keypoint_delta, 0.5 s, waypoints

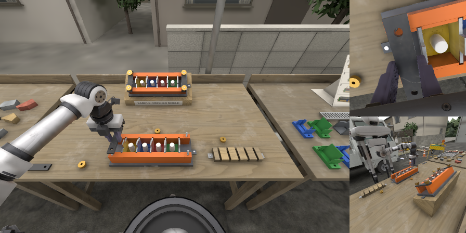R -246 463 334, 0 100 0, 100 0 0, 27. Base. Head 0 45. Camera 572, 0 71 71, 100 0 0

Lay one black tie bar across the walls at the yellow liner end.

R490501499512500500490500500 B500499500
